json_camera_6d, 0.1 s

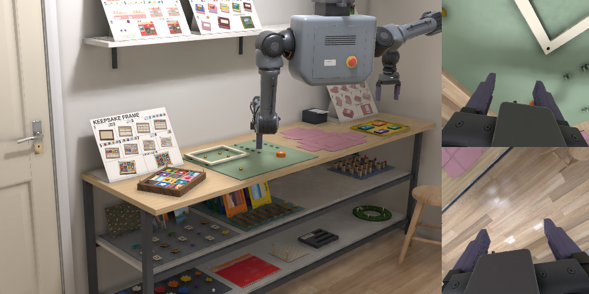R 848 -251 3021, -1 96 28, 96 -7 27, 94. L 190 -13 2939, -1 96 28, 7 -28 96, 66. Base. Camera 908, 1 -96 -28
{"right": {"position": [0.848, -0.251, 3.021], "rotation": [-0.275, -0.275, 0.921, 0.961, -0.069, 0.267], "gripper": 0.094}, "left": {"position": [0.190, -0.013, 2.939], "rotation": [-0.997, -0.031, 0.065, 0.071, -0.278, 0.958], "gripper": 0.066}, "base": [0.000, 0.000, 0.000]}

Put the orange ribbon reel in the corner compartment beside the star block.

{"right": {"position": [0.848, -0.251, 3.021], "rotation": [-0.275, -0.275, 0.921, 0.961, -0.068, 0.267], "gripper": 0.094}, "left": {"position": [0.242, -0.022, 2.972], "rotation": [-0.998, -0.029, 0.060, 0.065, -0.286, 0.956], "gripper": 0.066}, "base": [0.000, 0.000, 0.000]}
